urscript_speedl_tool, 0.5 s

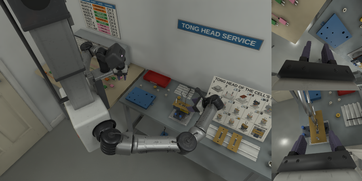R 283 1053 794, -62 65 44, 58 0 81, 68. L -186 1010 1049, 0 100 0, 100 0 -9, 34. Base. Camera 1215, -6 74 67, 100 8 0

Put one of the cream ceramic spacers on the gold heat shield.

speedl(in_tool([0.219, 0.003, -0.012, -0.14, -0.33, 0.15]), a=5) # right
rq_move(164) # right
speedl(in_tool([0.000, 0.000, 0.000, 0.00, 0.00, 0.00]), a=5) # left
rq_move(163) # left
set_base([0.000, 0.000, 0.000])
